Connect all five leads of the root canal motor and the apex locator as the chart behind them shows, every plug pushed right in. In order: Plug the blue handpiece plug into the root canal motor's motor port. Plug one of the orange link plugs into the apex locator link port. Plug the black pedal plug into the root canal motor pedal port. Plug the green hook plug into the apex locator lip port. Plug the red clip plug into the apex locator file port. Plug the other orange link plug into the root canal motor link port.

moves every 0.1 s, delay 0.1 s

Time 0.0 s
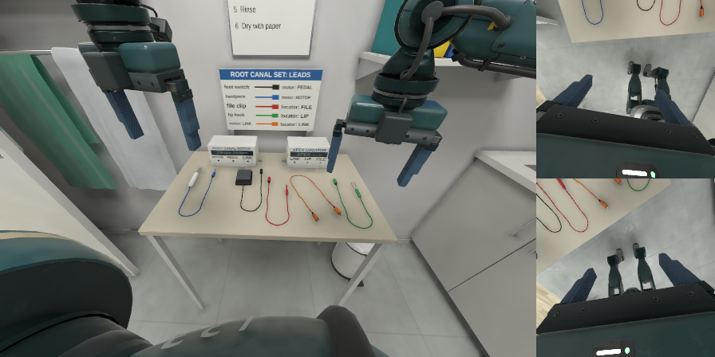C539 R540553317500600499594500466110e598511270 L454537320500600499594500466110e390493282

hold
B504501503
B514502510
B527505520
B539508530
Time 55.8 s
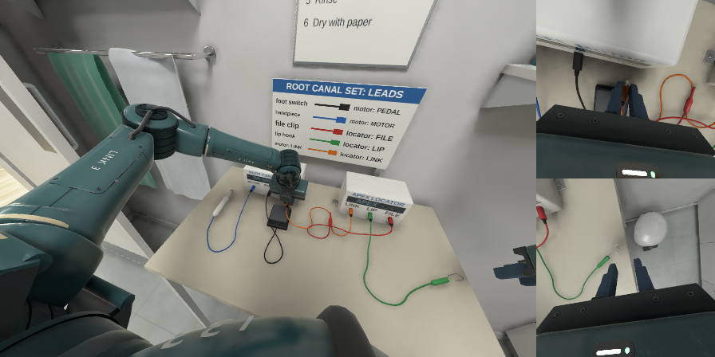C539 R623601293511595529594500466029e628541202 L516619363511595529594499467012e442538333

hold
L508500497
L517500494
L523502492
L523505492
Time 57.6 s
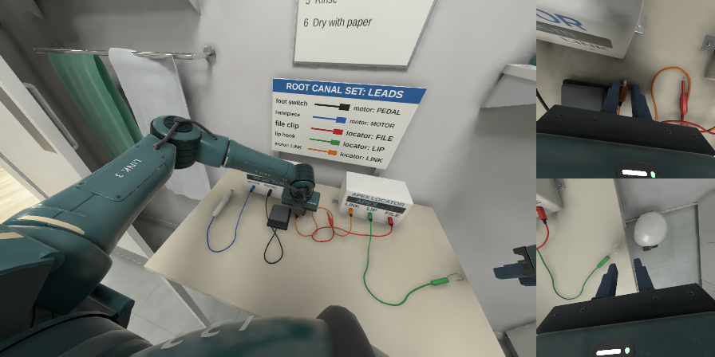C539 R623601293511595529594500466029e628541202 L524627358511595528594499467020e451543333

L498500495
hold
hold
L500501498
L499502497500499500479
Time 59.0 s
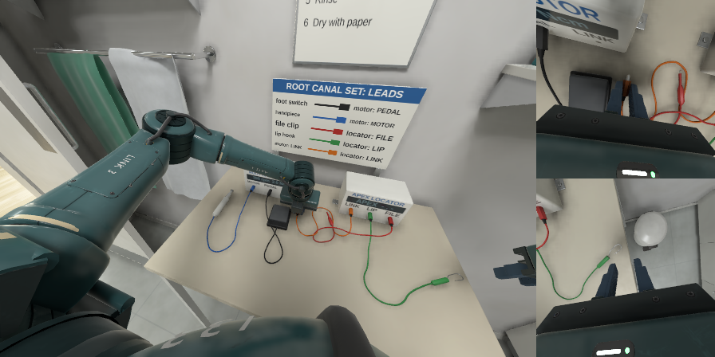C539 R623601293510595529594500466029e627541202 L523622356511595528594499467013e449541333

L481489513
L480499515
L487506512
L496507508
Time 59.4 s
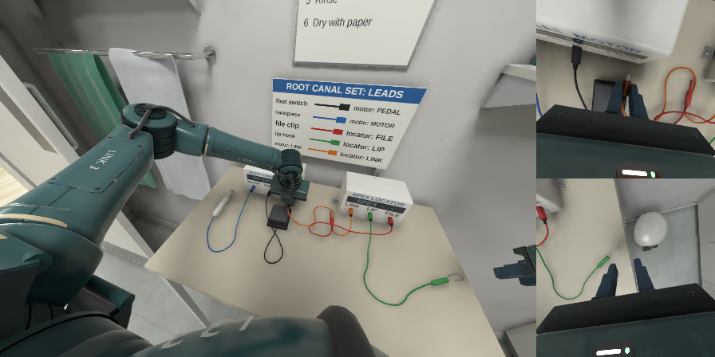C539 R623601293511595529594500466029e628541202 L515618362511595528595499467013e442538333

L500505504
hold
hold
hold
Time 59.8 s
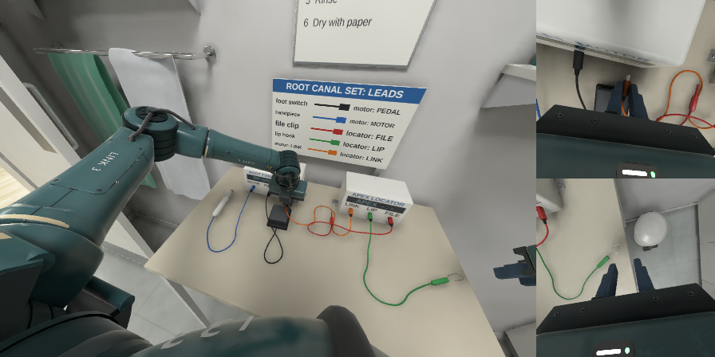C539 R623601293511595529594500466029e628541202 L515620363511595528595499467013e441539333

hold
L499499503
L497499508501501500500
L497499510
L498500509
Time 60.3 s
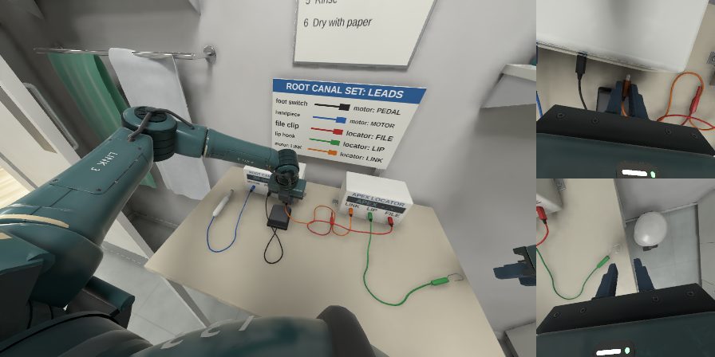C539 R623601293511595529594500466029e628541202 L514620365511595529594499467013e441539333

L500500508
L502500507
L503500507501500500500
L503500509502500499500
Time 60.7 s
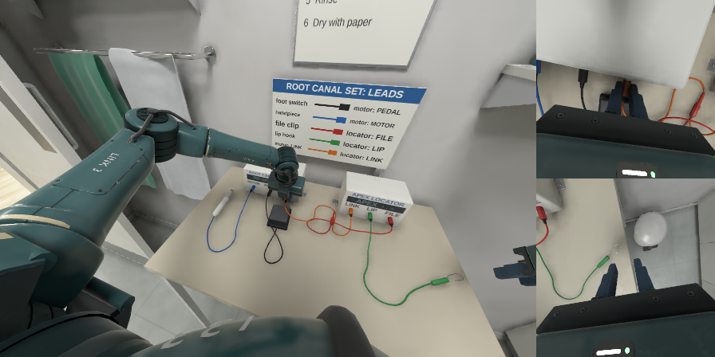C539 R623601293511595529594500466029e628541202 L514620368511595528594499467013e441540333

L503500511
L504500512502500499500
L504500512
L503500509
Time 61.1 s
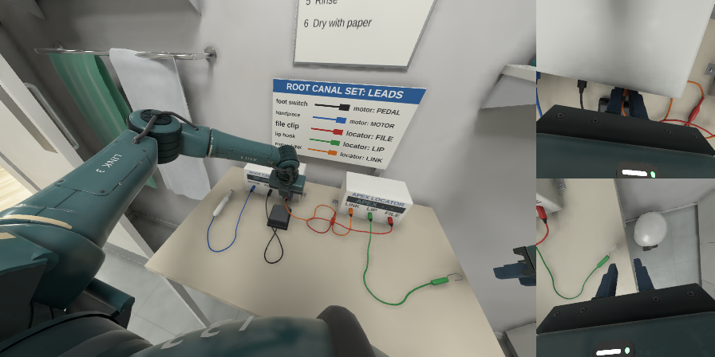C539 R624601293511595529594500466029e628541203 L515620371511595529594499467013e443541334

hold
hold
L502500506
L501500503502500499500
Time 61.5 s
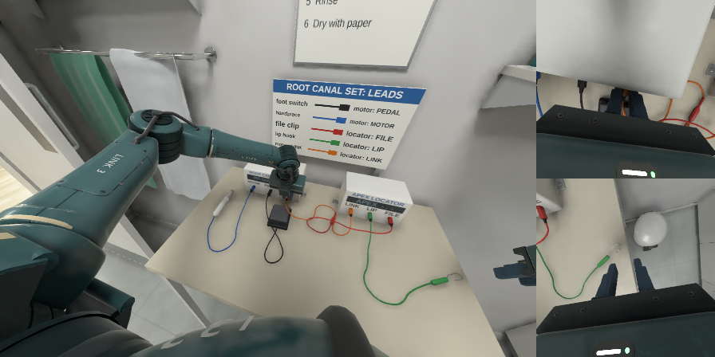C539 R624601293511595529594500466029e628541203 L515620371511595529594499467013e443541334

L500500501501500499500
L500499499500500500500
hold
L500500499
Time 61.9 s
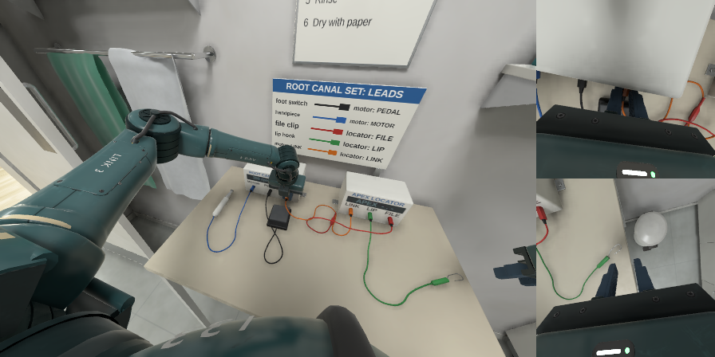C539 R623601293511595529594500466029e628541202 L515620370511595529594499467013e442540333

hold
hold
L499500499500501500517
hold
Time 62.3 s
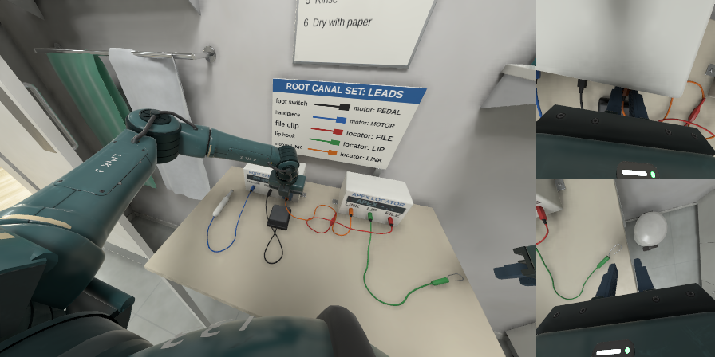C539 R623601293511595529594500466029e628541202 L515620370511595529594499467013e442540333

hold
L500500500
L500497499
L499489496
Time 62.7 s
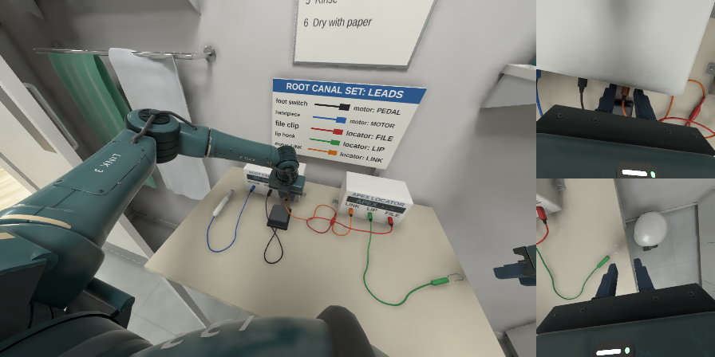C539 R623601293511595529594500466029e628541202 L515620370511595529594499466030e442540333

L496480493
L491472486
L485468479
L477471473
